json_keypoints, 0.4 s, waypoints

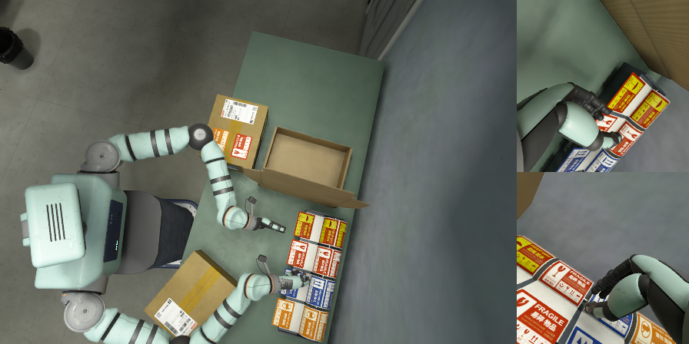R 724 -129 145, 48 20 -86, 88 -19 44, 14, tips 13 21 105, 18 45 106, 3 49 106. L 656 21 131, 95 -31 8, -11 -6 99, 29, tips 13 -18 105, 18 -60 105, 4 -60 105. Base. Camera 576 -6 1270, -1 20 -98, 100 3 -1
{"right": {"points": [666.7, -153.9, 247.6, 709.1, -126.1, 137.5, 738.5, -132.7, 152.3], "thumb": [12.9, 21.0, 104.9], "index": [17.8, 45.2, 106.0], "middle": [3.3, 49.2, 105.7]}, "left": {"points": [541.9, 58.0, 121.5, 653.1, 19.7, 155.9, 658.3, 22.7, 106.8], "thumb": [12.9, -18.2, 104.7], "index": [17.7, -60.2, 105.4], "middle": [3.7, -60.4, 105.0]}, "base": [0.0, 0.0, 0.000]}

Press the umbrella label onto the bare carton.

{"right": {"points": [709.9, -110.7, 222.3, 727.4, -91.7, 104.7, 746.8, -93.8, 109.0], "thumb": [13.0, 31.9, 104.8], "index": [17.7, 42.5, 105.7], "middle": [3.3, 42.3, 104.7]}, "left": {"points": [574.6, 81.8, 112.8, 692.9, 52.5, 100.3, 678.5, 56.2, 53.2], "thumb": [12.9, -18.8, 104.2], "middle": [3.7, -61.0, 105.0]}}
